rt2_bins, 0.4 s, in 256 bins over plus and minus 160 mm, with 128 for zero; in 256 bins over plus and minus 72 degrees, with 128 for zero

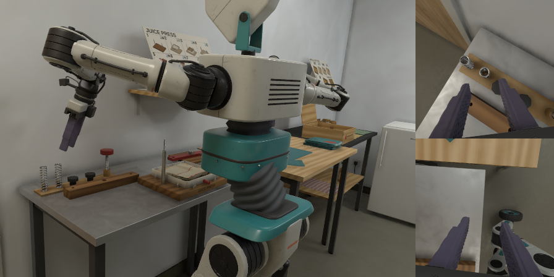R 235 -419 237, 0 0 -100, -100 3 0, 50. L 550 328 164, 25 23 -94, 67 -75 0, 46. Base. Camera -505 806 450, 65 -73 -21, -74 -67 7

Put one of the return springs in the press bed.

0 128 128 128 128 128 128 156 131 131 119 128 128 128 163 128 128 128
